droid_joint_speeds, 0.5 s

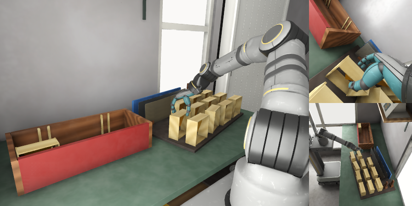R joints 70 46 48 87 -4 34 -52, 529 -233 124, 1 1 -100, 96 27 1, 53, tips 13 7 104, 20 72 106, 5 72 106. Torso joints 586. Base. Camera -60 388 428, 74 -60 -30, -62 -78 2

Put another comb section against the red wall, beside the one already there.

[0.00, -0.01, -0.01, 0.01, 0.00, -0.01, 0.00, 0.47, 0.000, 0.010, 0.002, 0.000, -0.008, 0.000, 0.000, -0.009, 0.000, 0.000, 0.000, 0.000, 0.000]
